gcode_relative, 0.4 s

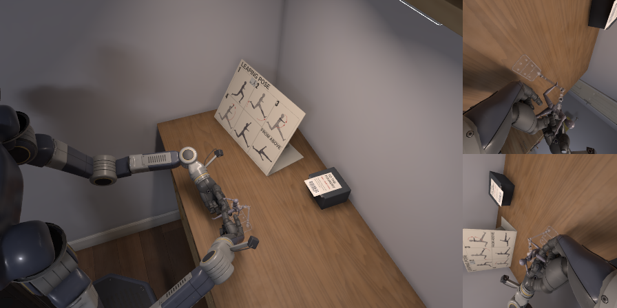R 558 -181 157, 37 93 0, 45 -18 -88, 36, tips 15 12 125, 15 82 126, 6 43 74, -10 40 66, -21 39 60. L 572 -136 112, -10 -96 24, -26 26 93, 14, tips 15 -27 125, 15 -69 125, 6 -43 74, -10 -40 66, -21 -39 60. Base. Camera 262 -690 1093, 34 58 -74, 86 -52 -1

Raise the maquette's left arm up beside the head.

T1 G91 G1 X0.0 Y0.0 Z0.0 A0.0 B0.0 C0.0 S36.0
T2 G91 G1 X-0.6 Y-9.3 Z2.0 A1.5 B1.3 C1.1 S3.2
T2 M100 (thumb) 0.2 -6.3 0.0
T2 M100 (index) 0.2 6.6 0.1
